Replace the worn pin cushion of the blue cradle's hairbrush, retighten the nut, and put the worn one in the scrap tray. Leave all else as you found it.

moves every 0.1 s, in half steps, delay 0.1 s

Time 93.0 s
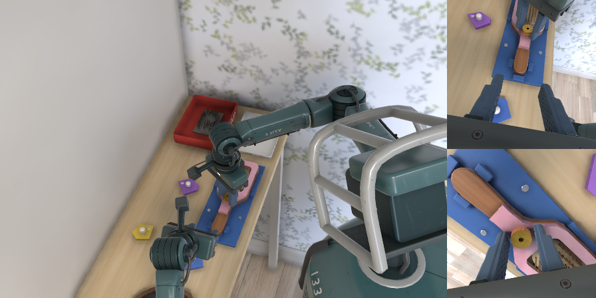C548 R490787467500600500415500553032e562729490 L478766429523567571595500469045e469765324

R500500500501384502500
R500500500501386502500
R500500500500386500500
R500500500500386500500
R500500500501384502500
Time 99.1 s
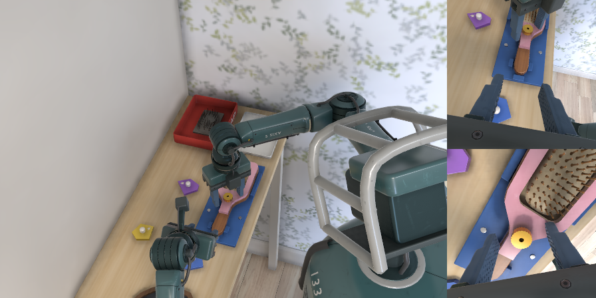C548 R490787467500600500587500549060e562734489 L477766429523567571595500469045e469765325

R500476500500496500500
R500454500501492502500
R501436504502478506500
R502428512504464515500
R502438522508456525500
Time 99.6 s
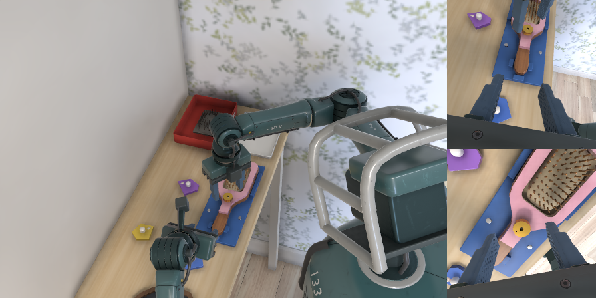C548 R490776468497600501580502559060e564729491 L477766429523567571595500469045e469765325

R505454527513454534500
R504464530516456538500
R506468532520456540500
R506470532524458538500
R504472530526462538500
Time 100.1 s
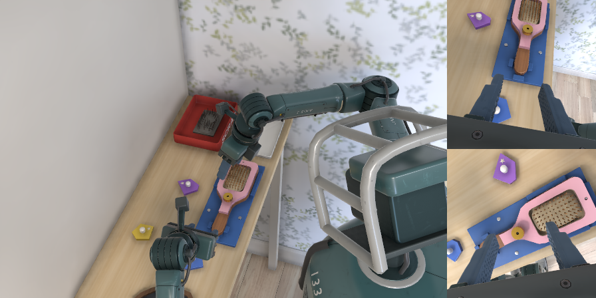C548 R492763476459591508541511590060e586723492 L478766429523567571595500469045e469765324

R505476527525468534500
R504480523522474526500
R501486517517482520500
R502492512512488514500
R502496506
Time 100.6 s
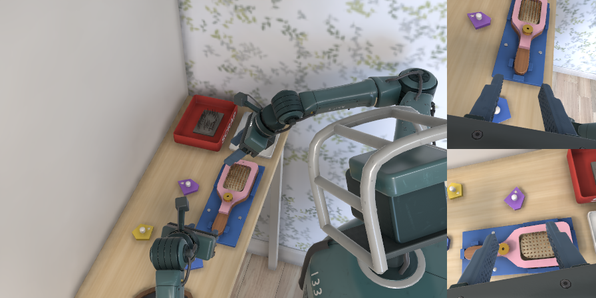C548 R492759481438578512520501598060e601717489 L477766429523567571595500469045e469765324

R500498500501498502500
hold
hold
hold
hold
